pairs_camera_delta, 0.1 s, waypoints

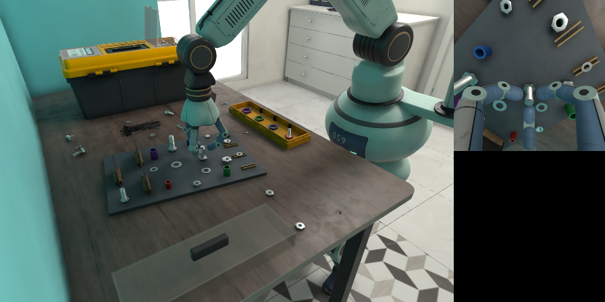R -63 -1 784, 2 85 53, 69 37 -62, 23, tips 0 -19 132, 17 10 133, -17 10 133. Base. Camera 453, -1 -85 -53

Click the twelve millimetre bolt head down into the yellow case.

position x=+0 y=+0 z=+0 rotation rx=-0.1 ry=+0.4 rz=+0.5 grip=-10 thumb thumb_x=+0 thumb_y=+4 thumb_z=+1 index index_x=-5 index_y=-3 index_z=+0 middle middle_x=+5 middle_y=-2 middle_z=+0 | base forward=+0 left=+0 turn_left=+0.0
